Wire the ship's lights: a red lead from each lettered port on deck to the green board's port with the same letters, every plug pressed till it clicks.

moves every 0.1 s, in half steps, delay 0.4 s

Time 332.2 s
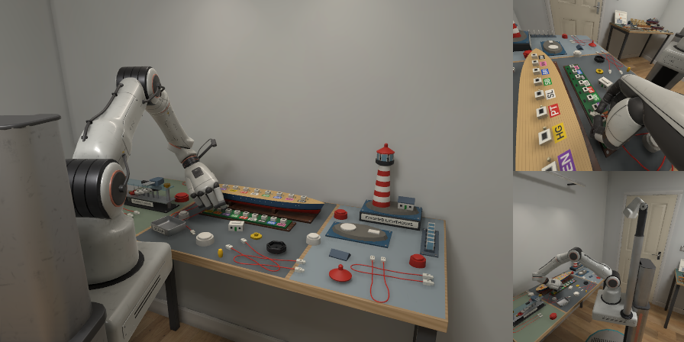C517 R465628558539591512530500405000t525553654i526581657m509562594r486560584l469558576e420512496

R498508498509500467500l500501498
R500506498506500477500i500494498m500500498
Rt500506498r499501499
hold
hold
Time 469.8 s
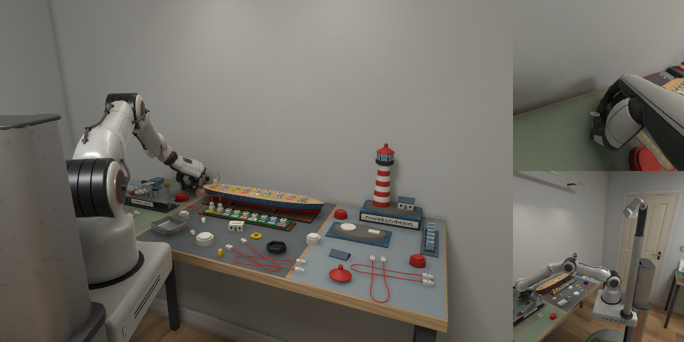C517 R427633627499596528597495522004t524548654i525584657m509562595r486557584l469557577e406529504

hold
hold
Rr499501501
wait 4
R502498498
R500496500
Rr501500500
R498496500r501500499
R500498500
R500502500
hold
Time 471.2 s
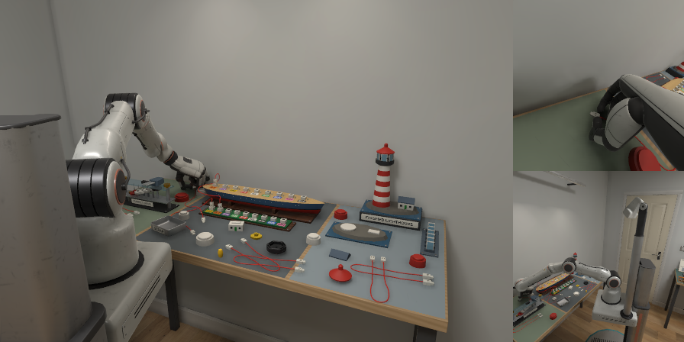C517 R426633627499596528597495522004t524548654i526585657m509562595r486558585l469557577e406529504

hold
Rt500502501i500497500m500500511r499499509l501498508
Rt500505501i500495500
Ri500495500
Rt500504500i501495500
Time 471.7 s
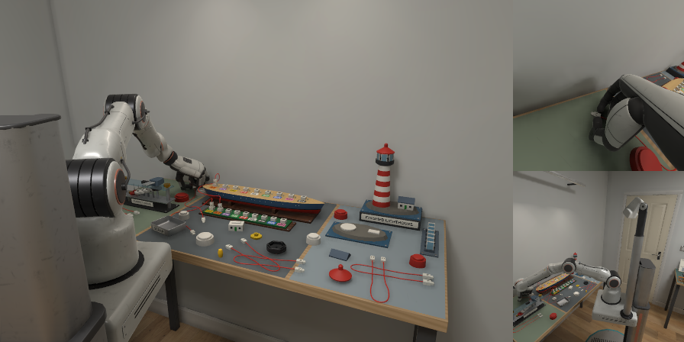C517 R426634627499596528597495522004t524548654i526585657m509562595r487558585l469557577e406530504

R502500498t500500499i500498499
Rt501502498i501497498m500501498r500500499l500501498
Rt501504497i501495497m500499495r500500496l501501496
Rt501505497i501495497m500500495r500500496
Rt500504498m500500495r500500496l501501496
Rt500503499i500497499m500500495r500500496l501501496
